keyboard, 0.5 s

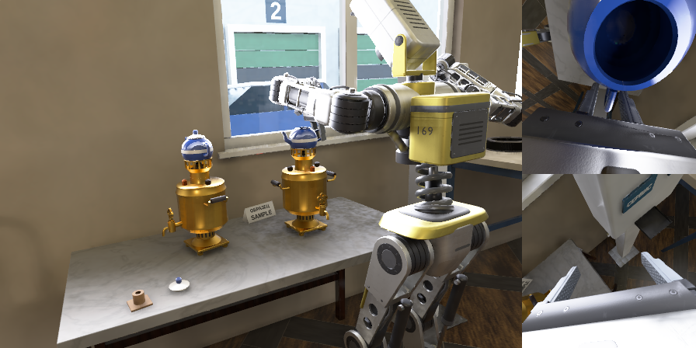R 695 103 1505, 3 83 56, 100 0 -5, 110. L 230 187 1438, 20 98 9, -42 0 91, 36. Base. Camera 565, -1 22 98, 100 6 0

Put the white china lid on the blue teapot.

L> a2 r46 s1
